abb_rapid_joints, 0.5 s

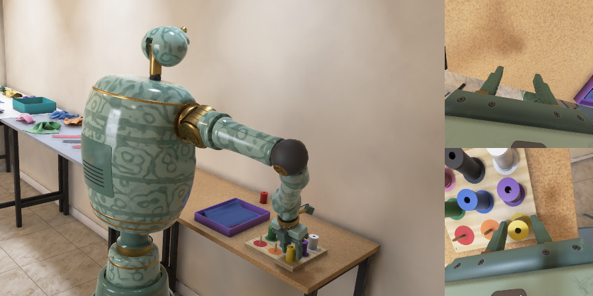R joints 39 93 -81 122 50 -42 68, 312 -439 26, 33 0 -95, 0 -100 0, 46. L joints 50 67 -49 120 114 -117 -89, 395 332 156, 1 -1 -100, 10 -100 1, 60. Torso joints 348. Base. Camera -836 -1204 754, 69 67 -28, 71 -70 8
T_ROB_R: MoveAbsJ [38.8,92.9,-81.4,122.2,50.4,-41.7,67.6], vmax, fine, tool0;
T_ROB_R: g_MoveTo 46.5;
T_ROB_L: MoveAbsJ [50.4,66.9,-48.9,119.6,114.0,-117.2,-89.5], vmax, fine, tool0;
T_ROB_L: g_MoveTo 60.1;
Set_torso [348.3];
Set_base [0.0,0.0,0.0];

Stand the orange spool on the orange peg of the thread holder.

T_ROB_R: MoveAbsJ [39.2,93.9,-80.8,123.2,52.0,-42.2,66.7], vmax, fine, tool0;
